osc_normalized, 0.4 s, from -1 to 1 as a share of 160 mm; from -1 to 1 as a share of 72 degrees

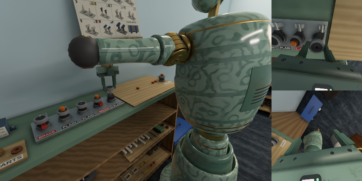R 410 -377 177, 0 0 -100, -38 -93 0, 110. L 369 425 97, -1 1 -100, 7 -100 -1, 48. Base. Camera -303 610 371, 81 -43 -40, -47 -88 -2

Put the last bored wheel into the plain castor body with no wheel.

[0.000, 0.000, 0.000, 0.000, 0.000, 0.000, -1.00, -0.001, -0.012, -0.003, 0.000, 0.000, 0.000, 0.30, 0.000, 0.000, 0.000]
